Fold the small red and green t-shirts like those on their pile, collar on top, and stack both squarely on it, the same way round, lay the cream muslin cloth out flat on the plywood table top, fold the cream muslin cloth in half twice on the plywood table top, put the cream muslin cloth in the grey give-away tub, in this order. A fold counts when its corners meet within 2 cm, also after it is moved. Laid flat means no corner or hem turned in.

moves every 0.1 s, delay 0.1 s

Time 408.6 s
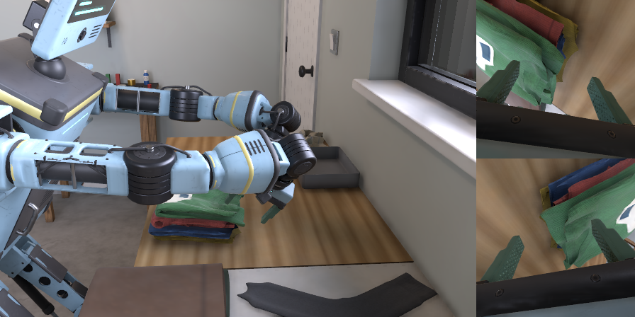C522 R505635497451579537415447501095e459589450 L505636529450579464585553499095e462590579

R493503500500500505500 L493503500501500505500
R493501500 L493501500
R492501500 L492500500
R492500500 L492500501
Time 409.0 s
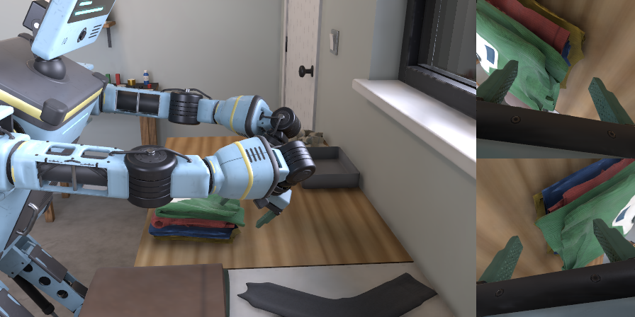C522 R502636497447576537418443501095e459591447 L502637529446577465582557499095e462592581

R491500500 L491500500
R490500500 L490500501
R489500500e499500484 L489500501
R489499500 L489500500e498500516
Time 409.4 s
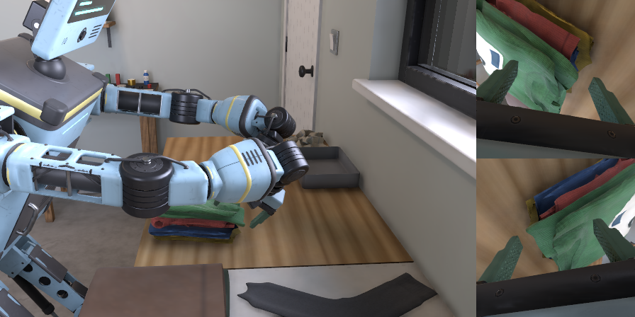C522 R498636497447577537418443501095e458592440 L498637530446577465582557499095e461594588

R490499499 L490500500
R493500499 L494499500
L498500500
hold
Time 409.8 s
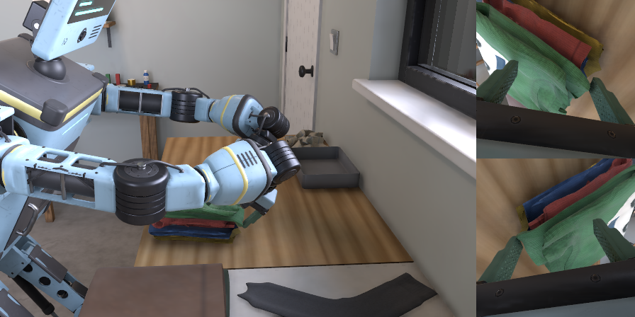C522 R494636497447577537418443501095e458592436 L495637529446577465582557499095e461594592

hold
hold
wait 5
R498500501500500500497 L498500500500500500497
R496499501 L496500500500500500495
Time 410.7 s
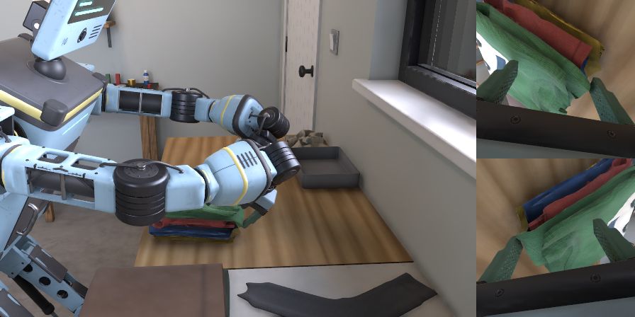C522 R494636497447576537418443501092e458592436 L494637529446576465582557499092e460594592

R496499500 L496500501
R497499499500500500489 L497499501500500500491
R500500500 L499499500
R502499500500500500490 L502499499500500500490
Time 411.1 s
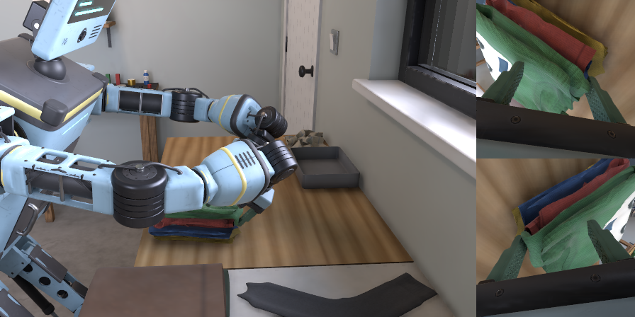C522 R493636497447576537418443501081e457592435 L493637530446576465582557499081e460594594

R503498500 L504499499
R504498500500500500491 L504498500500500500491
R505498500 L504498500
R505498500500500500490 L505498500500500500490
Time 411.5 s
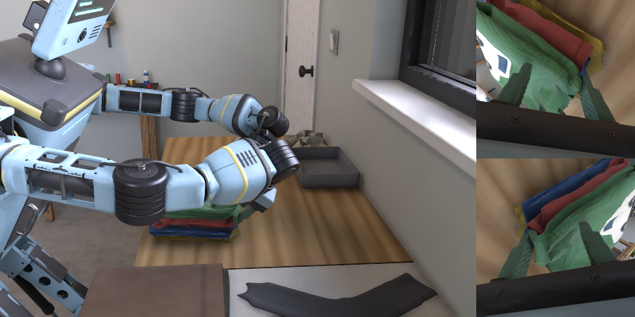C522 R494635497447576537418443501062e458592437 L495636530446576465582557499062e461593592

R505499500 L505498500
R504499500500500500490 L504499500500500500492
R503500500500500500490 L503500500
R502500500500500501492 L502501500500500500491
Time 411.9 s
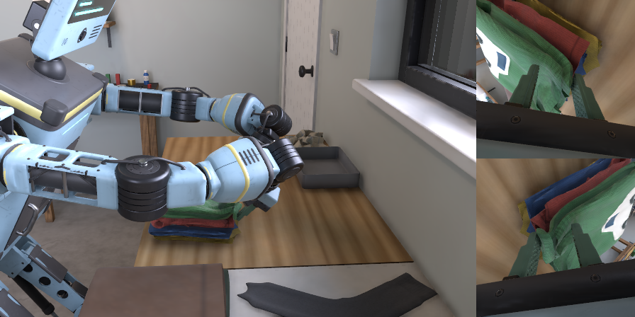C522 R496635497447576537418443501042e458591439 L497636530446576465582558499044e461592590

R501501500 L502501500500500501500
R501502500500500501490 L502501500500500501490
R502502500500500501490 L501501500500500501500
R501502500500500500490 L501502500500500501494
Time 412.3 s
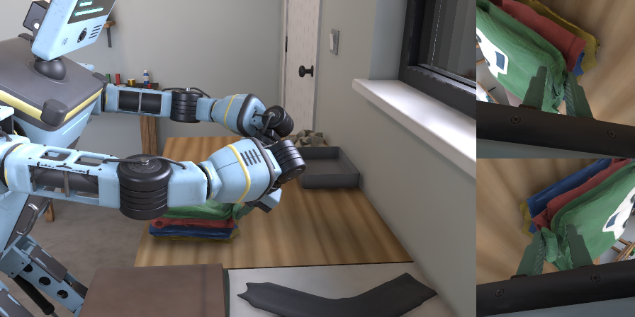C522 R497635497446575537419441501024e458591441 L497636530445576465581559499025e461592588

R501501500500500500500
R501501500500500501492 L501501500500500500493
hold
R501501500500500501495 L501501500500500501496
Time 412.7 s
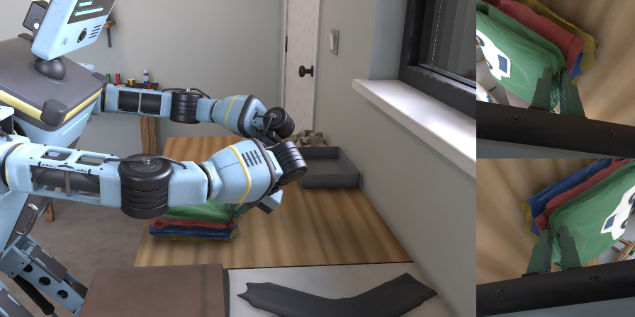C522 R497636497445575537420441501012e459592442 L498637530444575465581559499012e461593587

hold
R501501500500500500495
R501501500500500500495
L501500500
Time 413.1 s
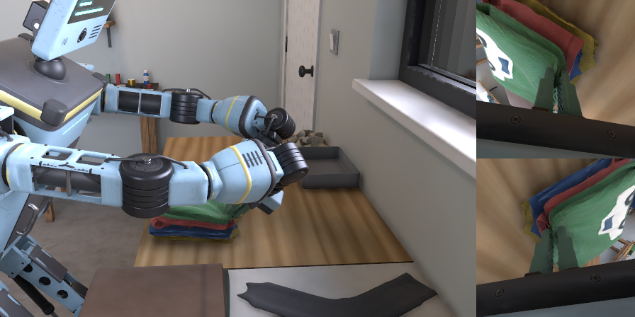C522 R497636497444574537420440501008e459592443 L498637530444575465580560499007e461593586

L501501500500500501500
hold
hold
hold
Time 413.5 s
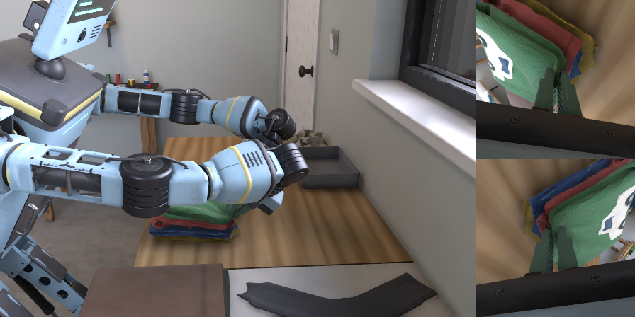C522 R497636497444574537420440501008e459592443 L498637530443574465580560499007e461593585

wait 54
R500493500 L500493500
R500487500 L500486500
R500482500 L499482500
R499481500 L498482500
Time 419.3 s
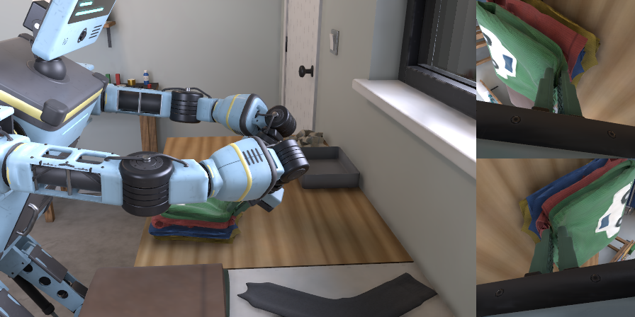C522 R497632497445575537420440501008e459590442 L498633530443574465580560499007e462591586

R498481500 L498481500
R498480500 L498480500500500499500
R497479500500500499500 L497479500500500498500
R495478500499499497500 L495478501500500498500
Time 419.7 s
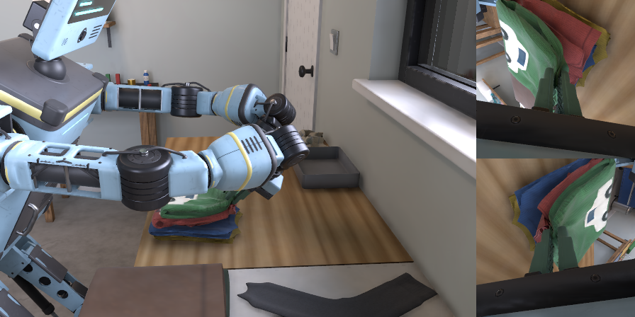C522 R497624497445575537420440501008e459586440 L497625529444575465580560499007e462587589

R492477499500500497500 L492477501500500497500
R490476499500500497500 L490477501500500497500
R488477500500500497500 L488477500500501497500
R488477500500500496500 L487477500500501497500
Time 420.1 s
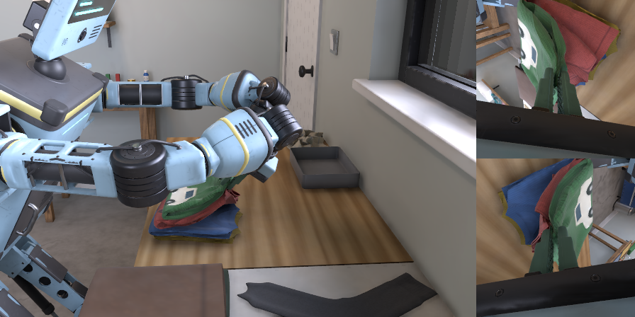C522 R493614497448577536417444501008e458581434 L494615530447577465583556499007e461583595

R487477500500500496500 L486478501500500496500
R485477500500500495500 L485478501500500494500
R484478500500500494500 L484478501500500494500
R482479500500500493500e494486483 L482479500500500494500
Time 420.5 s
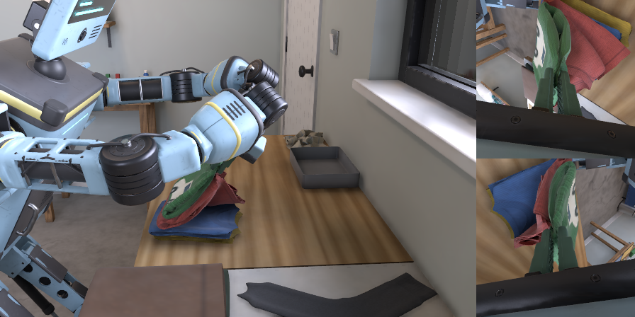C522 R487604497454581536413450502008e456577427 L487605530453581465587550498007e459579602

R480480500500500493500e493485483 L480480500500500493500
R479481499500500493500 L479481501500500493500
R479482499500500493500 L478483501500500493500
R478485500500500493500 L478486500500500493500
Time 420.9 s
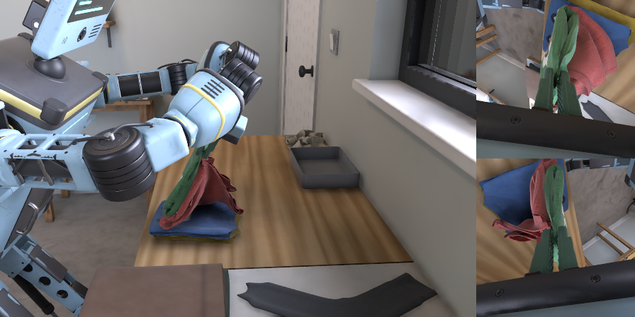C522 R477595497464586536408461502008e452571419 L477596530463586465592539499007e457574609

R478485500500500492500 L478486501500500492500
R477486500500500492500 L477486501500500492500
R476488500500499492500 L476488501500500492500
R476490500500499492500 L477490500500500492500
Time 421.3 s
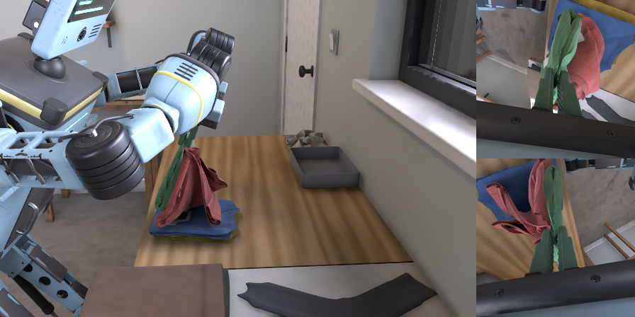C522 R468589498473589536404471502008e449567414 L469590530472589464596529499007e454571615

R477493500500500493500 L477493500500500493500e494490510
R478495500500500493500 L477496501500500494500e493492511
R478498500500500494500e492493490 L478499501500500495500e495494508
R478500500500500496500 L479500501500500496500e495495507
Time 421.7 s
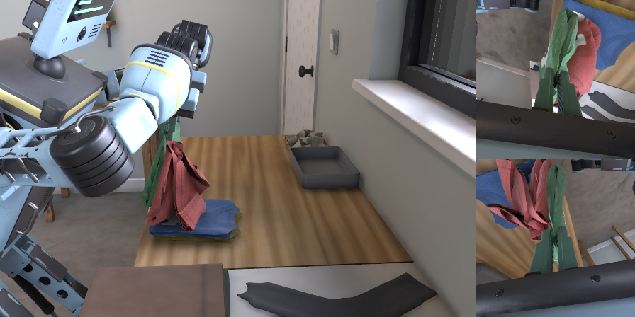C522 R458587498483592536402482501008e446564409 L459588530482592464598519499007e451567619

R479500499500500497500 L479500500500500496500
R480500499500500496500 L480501500500500496500
R482501500500500496500 L482502500500500497500
R483502500500500497500 L483502501500500497500
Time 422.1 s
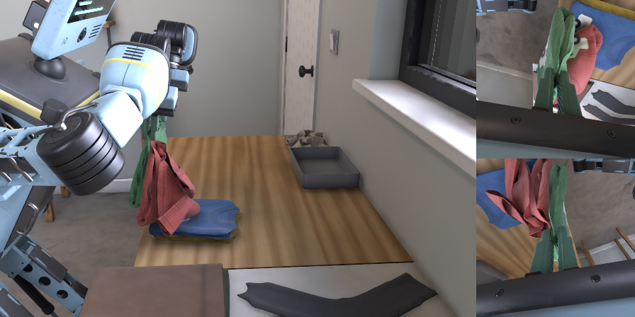C522 R449587498489593536401487502008e443562407 L450588530488592464599513499007e449566621

R483503500500500498500 L483503501501500497500
R485503500500500498500 L485503500501500498500
R491501500500500498500 L491502500500500499500
hold
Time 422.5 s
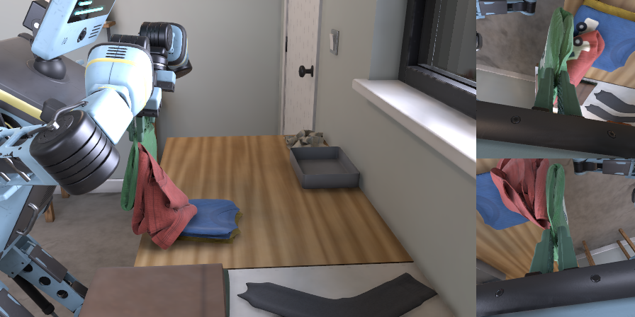C522 R442588498492593536400491502008e442562405 L443589530491593464600509499007e449565622

R500500500
hold
hold
hold
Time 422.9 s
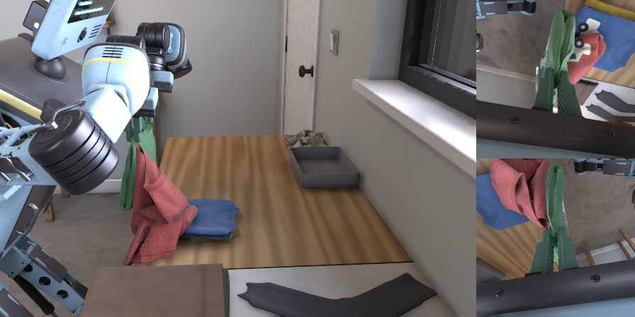C522 R442588498492593536400491502008e442562405 L443589530491593464600509499007e449565622

hold
hold
hold
hold
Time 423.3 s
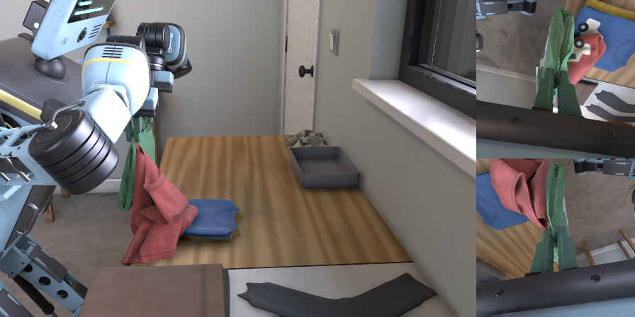C522 R442588498492593536400491502008e442562405 L443589530491593464600509499007e449565622

hold
R503495500500500499500 L503495500500500499500
R506490500 L505490500
R507487500500500498500 L507487500500500499500
